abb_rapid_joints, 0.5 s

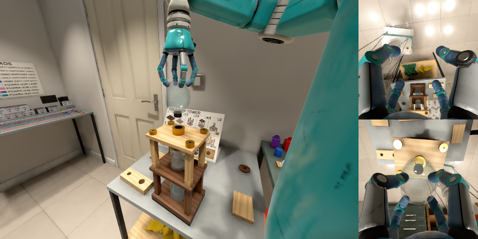R joints 66 85 -47 119 -77 99 87, 373 -350 468, 2 0 -100, -82 57 -1, 48, tips 0 -30 122, 30 0 122, 0 32 122, -31 0 122. L joints 69 84 -32 128 -63 109 117, 305 320 535, 1 0 -100, 63 77 0, 77, tips 0 45 123, 45 0 123, 0 -46 123, -46 0 123. Torso joints 591. Base. Head -50 20. Camera 135 -71 486, 61 -72 -34, -77 -64 0
T_ROB_R: MoveAbsJ [66.4,84.5,-46.6,119.4,-76.8,98.7,86.9], vmax, fine, tool0;
T_ROB_R: g_MoveTo 48.0;
T_ROB_R: Set_thumb [0.0,-29.5,122.3];
T_ROB_R: Set_index [30.0,0.0,122.1];
T_ROB_R: Set_middle [0.0,31.9,122.0];
T_ROB_R: Set_ring [-31.2,0.0,122.3];
T_ROB_L: MoveAbsJ [69.0,84.1,-31.7,127.9,-62.8,109.4,117.3], vmax, fine, tool0;
T_ROB_L: g_MoveTo 77.5;
T_ROB_L: Set_thumb [0.0,45.4,122.7];
T_ROB_L: Set_index [45.1,0.0,122.7];
T_ROB_L: Set_middle [0.0,-45.5,122.8];
T_ROB_L: Set_ring [-46.0,0.0,123.3];
Set_torso [591.0];
Set_base [0.0,0.0,0.0];
Set_head [-49.9,19.9];

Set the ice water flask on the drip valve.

T_ROB_R: MoveAbsJ [63.6,84.5,-47.6,120.4,-78.8,96.3,86.8], vmax, fine, tool0;
T_ROB_R: g_MoveTo 33.4;
T_ROB_R: Set_thumb [0.0,3.6,102.4];
T_ROB_R: Set_index [-13.0,0.0,93.1];
T_ROB_R: Set_middle [0.0,-12.8,91.8];
T_ROB_R: Set_ring [13.2,0.0,91.5];
T_ROB_L: MoveAbsJ [69.0,84.1,-31.7,127.9,-62.9,109.4,117.3], vmax, fine, tool0;
T_ROB_L: g_MoveTo 77.7;
T_ROB_L: Set_thumb [0.0,45.3,122.7];
T_ROB_L: Set_index [45.3,0.0,122.5];
T_ROB_L: Set_middle [0.0,-46.1,122.7];
T_ROB_L: Set_ring [-46.0,0.0,123.4];
